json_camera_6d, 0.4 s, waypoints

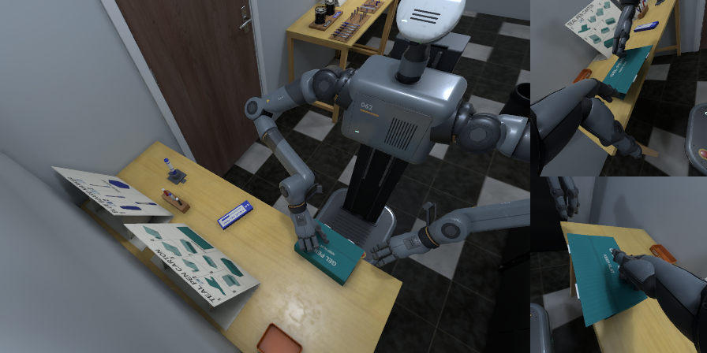R 174 219 999, 30 51 81, 9 83 -56, 0, tips 67 95 80, 27 81 105, 6 85 111, -16 78 105. L 430 250 906, 7 51 86, 97 -24 6, 96, tips 23 12 122, 29 -106 123, 6 -107 124, -18 -108 121. Base. Camera 1021, -10 -57 -81
{"right": {"position": [0.174, 0.219, 0.999], "rotation": [0.952, -0.234, -0.200, 0.086, 0.826, -0.557], "gripper": 0.000, "thumb": [0.067, 0.095, 0.080], "index": [0.027, 0.081, 0.105], "middle": [0.006, 0.085, 0.111], "ring": [-0.016, 0.078, 0.105]}, "left": {"position": [0.430, 0.250, 0.906], "rotation": [-0.231, -0.829, 0.509, 0.970, -0.235, 0.057], "gripper": 0.096, "thumb": [0.023, 0.012, 0.122], "index": [0.029, -0.106, 0.123], "middle": [0.006, -0.107, 0.124], "ring": [-0.018, -0.108, 0.121]}, "base": [0.000, 0.000, 0.000]}

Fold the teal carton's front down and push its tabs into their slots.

{"right": {"position": [0.176, 0.221, 1.006], "rotation": [0.950, -0.233, -0.209, 0.087, 0.838, -0.539], "gripper": 0.000, "thumb": [0.067, 0.095, 0.080], "index": [0.027, 0.081, 0.104], "middle": [0.006, 0.087, 0.114], "ring": [-0.016, 0.079, 0.105]}, "left": {"position": [0.376, 0.247, 0.906], "rotation": [-0.381, -0.767, 0.517, 0.923, -0.280, 0.265], "gripper": 0.096, "thumb": [0.017, 0.013, 0.122], "index": [0.029, -0.107, 0.123], "middle": [0.006, -0.107, 0.125], "ring": [-0.018, -0.108, 0.121]}, "base": [0.000, 0.000, 0.000]}
